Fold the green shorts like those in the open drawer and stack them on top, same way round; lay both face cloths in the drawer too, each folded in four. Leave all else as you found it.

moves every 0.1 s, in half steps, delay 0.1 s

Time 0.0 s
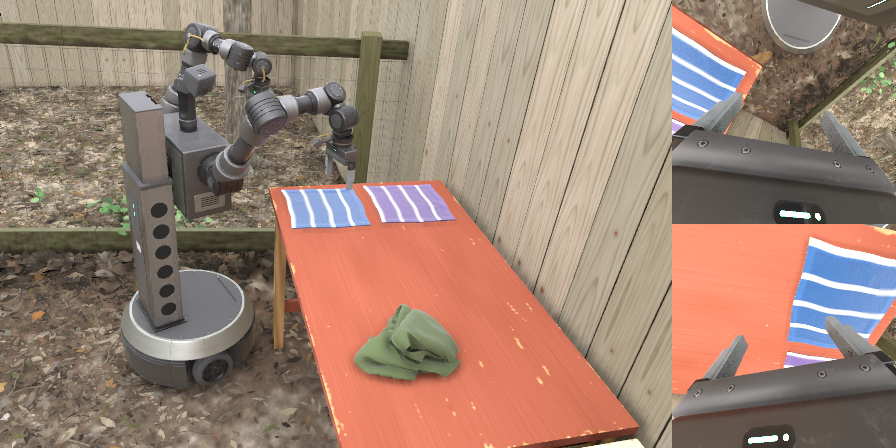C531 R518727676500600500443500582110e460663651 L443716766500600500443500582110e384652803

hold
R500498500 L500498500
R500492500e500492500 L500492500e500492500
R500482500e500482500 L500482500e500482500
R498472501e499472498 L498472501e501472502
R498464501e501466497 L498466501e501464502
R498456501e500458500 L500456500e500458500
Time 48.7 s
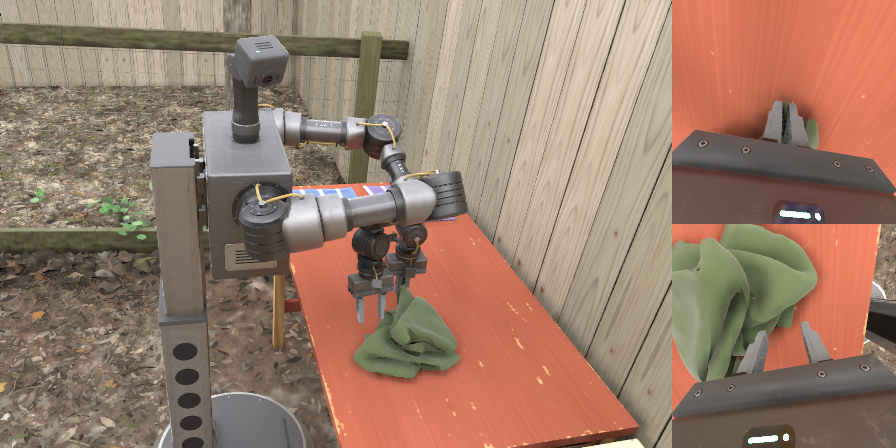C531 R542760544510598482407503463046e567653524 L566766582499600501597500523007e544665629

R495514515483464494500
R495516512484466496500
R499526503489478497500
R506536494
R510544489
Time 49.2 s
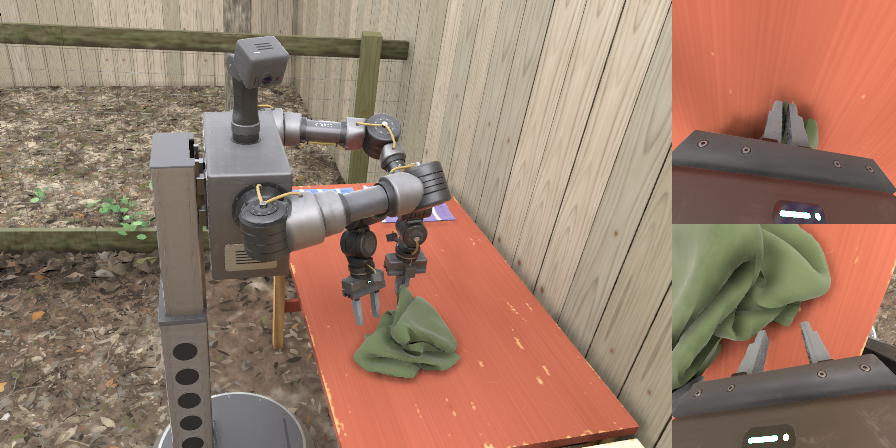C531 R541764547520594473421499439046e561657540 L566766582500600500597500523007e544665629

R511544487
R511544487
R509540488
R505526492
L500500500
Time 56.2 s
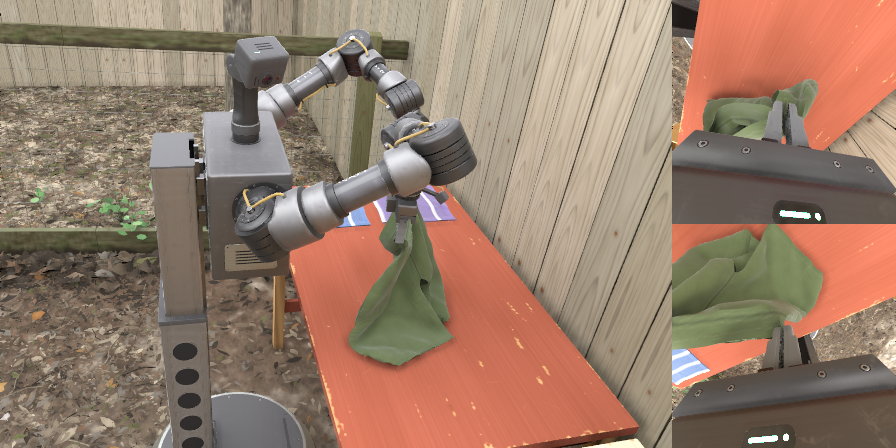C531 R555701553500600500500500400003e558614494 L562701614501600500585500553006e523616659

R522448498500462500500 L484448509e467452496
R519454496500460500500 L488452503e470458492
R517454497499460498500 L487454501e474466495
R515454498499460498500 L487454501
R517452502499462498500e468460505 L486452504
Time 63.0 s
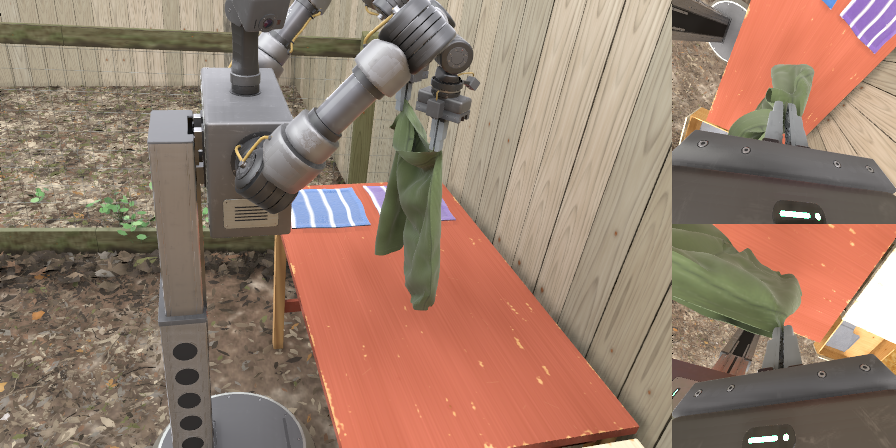C531 R567639554500600499577500436003e538563497 L553638615500600501583500555006e502563654

R500484500e506478499 L500482500e505478504
R500494500
hold
hold
L497496499
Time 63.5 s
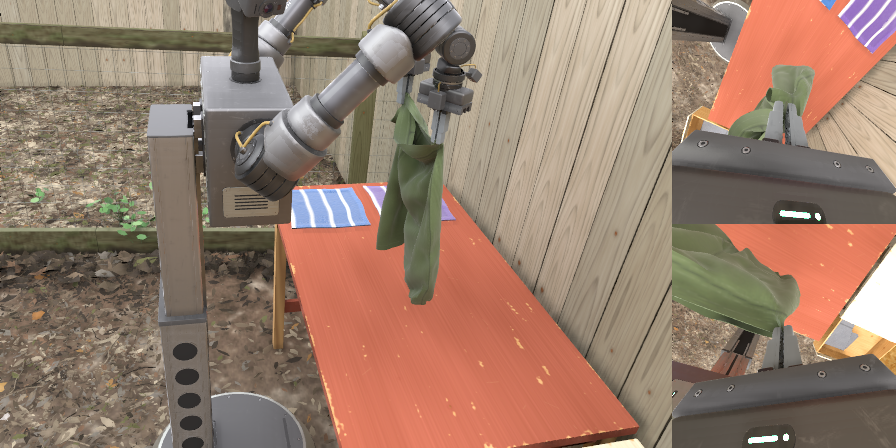C531 R567635554500600499577500436003e540558497 L553635615500600501583500555006e503558655

hold
hold
hold
R500498500
hold
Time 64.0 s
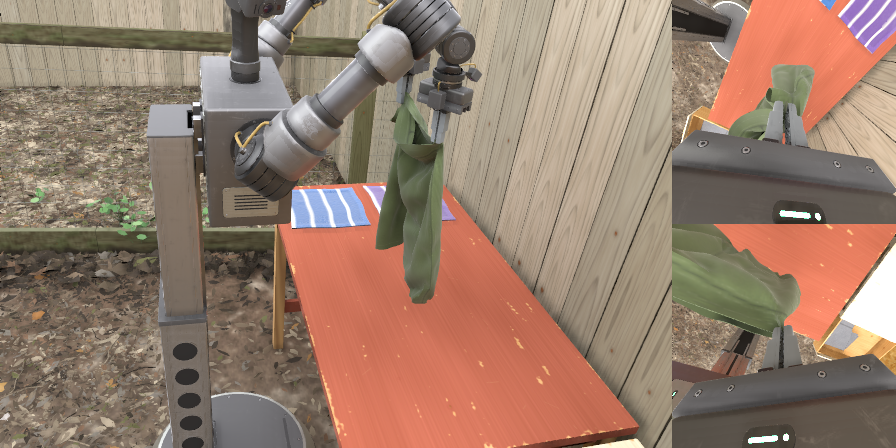C531 R567635554500600499577499436003e539558497 L553634615500600501583500555006e503558655

hold
hold
hold
hold
hold
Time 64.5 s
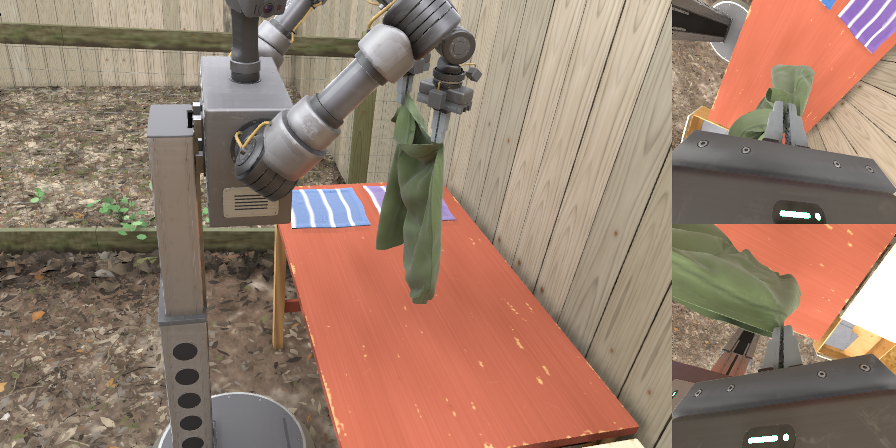C531 R567635555500600499577499436003e539558497 L553634615500600501583500555006e503558655

hold
hold
hold
hold
hold
hold
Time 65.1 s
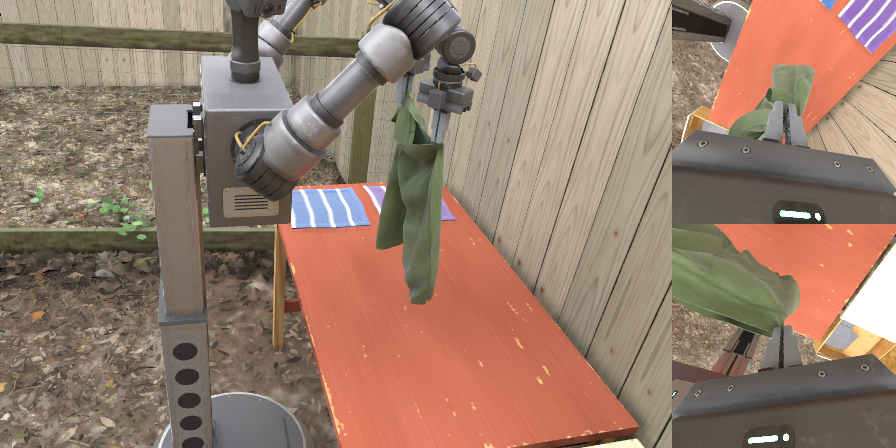C531 R567635555500600499577499436003e539558497 L553634615500600501583500555006e503558655

hold
hold
hold
hold
hold
hold
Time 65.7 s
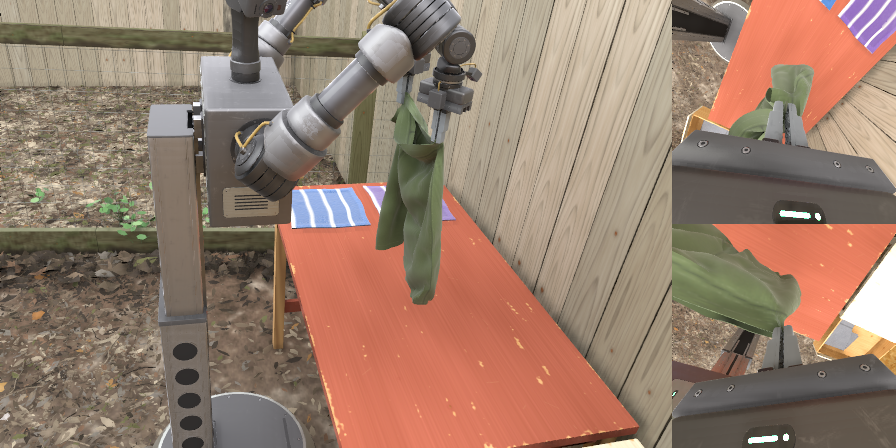C531 R567635555500600499577499436003e539558497 L553634615500600501583500555006e503558655

hold
R545508501504500486500 L543508502504500486500
R588518504507500473500 L588518504507500473500
R618524503509498464500 L619524504509500464500
R624526501508498463500 L625526503508502463500e535520477
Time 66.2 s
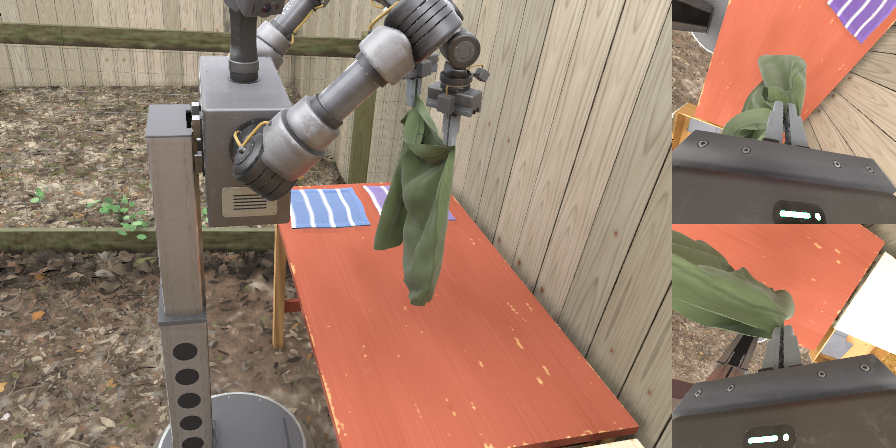C531 R577637555511599502576493436003e541559497 L563636616511599503583489555006e506559653

R625524503508500463500 L623524504508502463500e535522477
R619520504510500462500 L619522504508500463500e537526476
R614518505509500460500 L615518506509500460500e538530478
R614518505509500460500 L615520506509500460500e541534478
R616520504507500461500 L616520504509500460500e541536478
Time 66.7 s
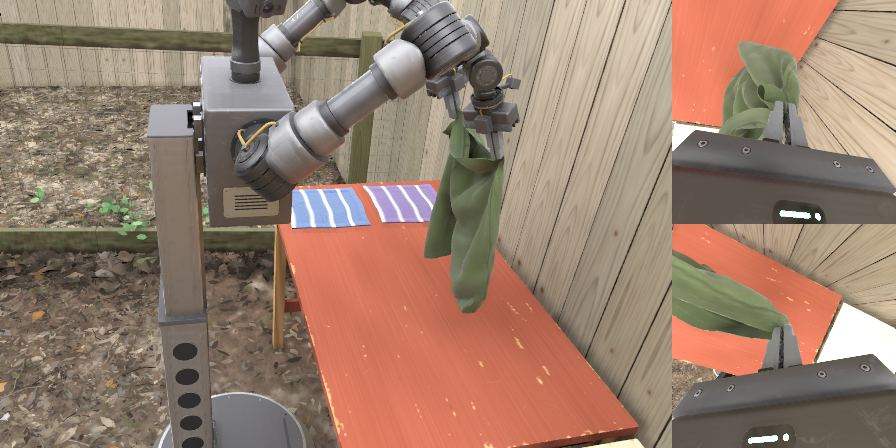C531 R607643556541591509572475435003e548566497 L592642617540591510575461553006e515566647

R619520504508500463500 L619520504508500463500e542542477
R620520503510500462500 L620518503510502462500e543546475
R619518504510500462500e548572488 L619518504509502460500e547558481
R615516502510500462500e553582483 L615516502509502460500e550576491
R614518500510500462500 L614516505507500461500e552586493
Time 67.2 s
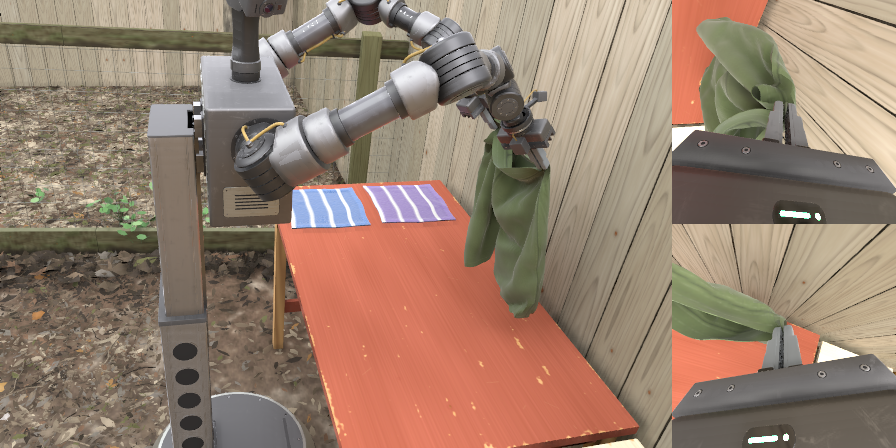C531 R635647558566574515561459432003e557577497 L621648618566574515560436549006e526577641

R616516504509500460500 L614518505508500463500
R607520504508500463500e538580501 L605520505508500463500
R568536502505500476500e530572496 L567536503506500475500e533574492
R524554497502500492500 L524554502e522558506
R496564498500500500500 L497566499500500500500e515546510
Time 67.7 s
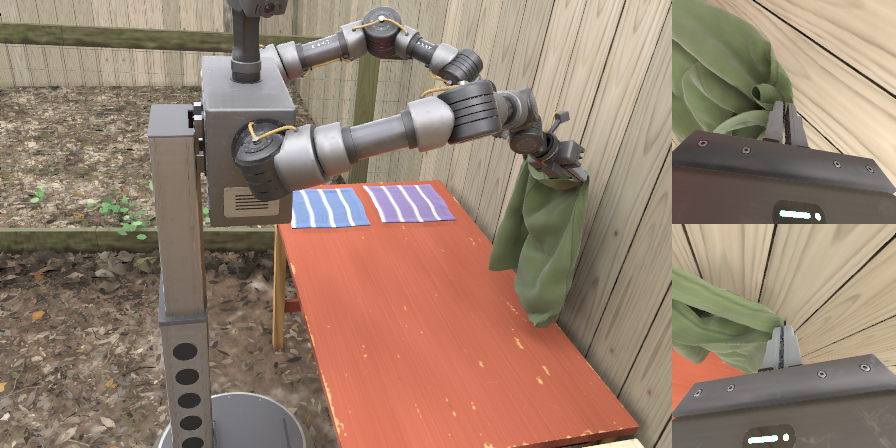C531 R659655558582554519550449430003e566596497 L644655618581555519542421545006e537596637

R483566498498500504500 L483566498498500504500e510532506
R457574490497500511500 L458574492497500511500
R433584484497500518500 L431582485497500518500
R417586477494500522500 L416584480494500522500
R411586476494500525500 L410584477494500522500
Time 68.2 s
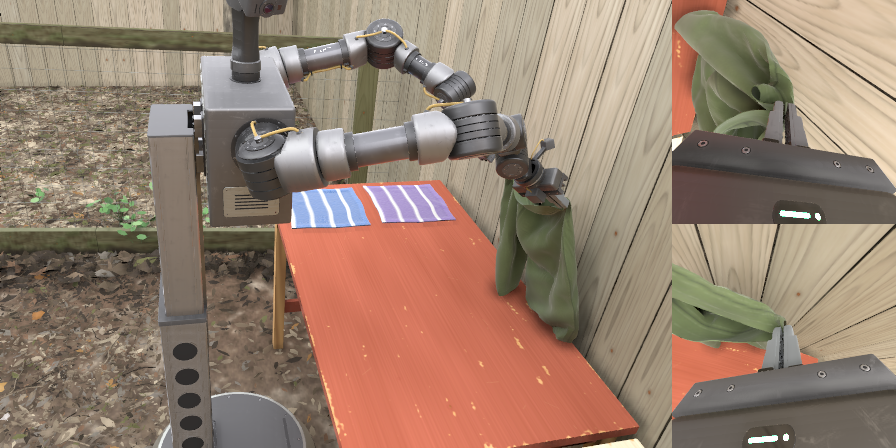C531 R650673556577562518554453431003e569603494 L635674617576562518549426546006e539604640

R409584479494500525500 L409586479494500522500e502518515
R410586481495500524500 L410586481495500524500e503520510
R412586480494500522500 L413586482494500525500e504522507
R413586479493500523500 L413586479494500525500
R412588477494500525500 L411588478495500524500
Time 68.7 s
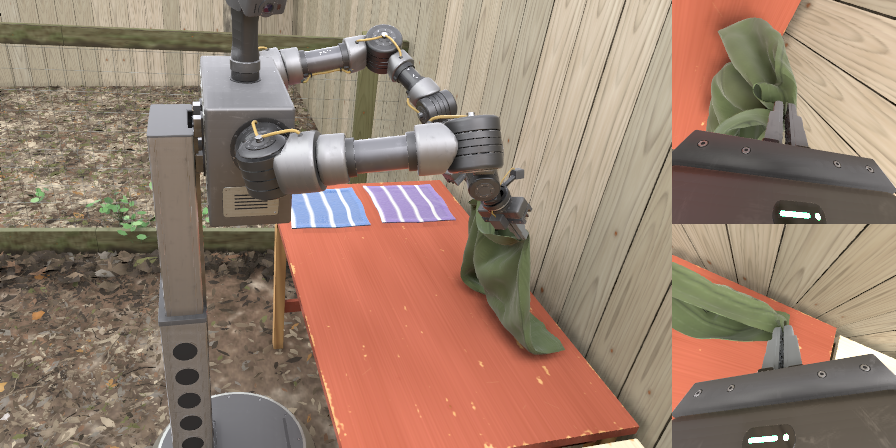C531 R628695551563576515563461433003e570608489 L613695611563576514562439550006e539609644

R413584479495500524500e506530499 L412584480495500524500
R411586478495500524500e506532503 L412586480495500524500
R409586479494500525500 L412586480495500524500
R409588479494500525500 L411586478495500524500
R412586480495500524500e506560494 L412584480494500525500e504546500
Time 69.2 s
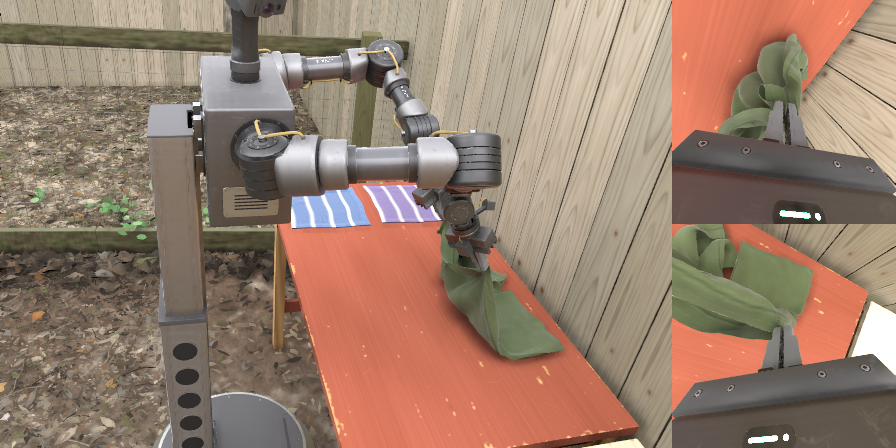C531 R606716546547588511570471435003e571616489 L592716606547588511573455552005e541619645

R413584479494500522500e505570488 L411584478494500525500e504550495
R411584478495500524500 L409586479495500524500e504554495
R411582478495500524500 L411584478494500522500e500558493
R411584478495500524500 L412582480494500522500
R409584479493500523500 L410584481494500525500
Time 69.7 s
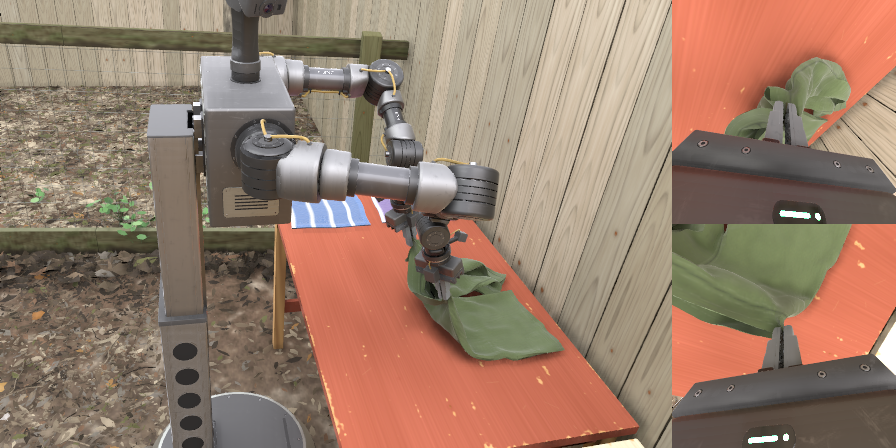C531 R584737540529596507574482435003e572631487 L570737601529596507580472554005e541632644

R409584479493500523500 L409584479494500525500
R412582480495500524500 L412582480495500524500
R411580478495500524500e484582489 L411580478494500522500e490568487
R404568475497500518500e481580483 L402568476496500516500e490560487
R394556474497500511500 L394556474497500511500e489556486
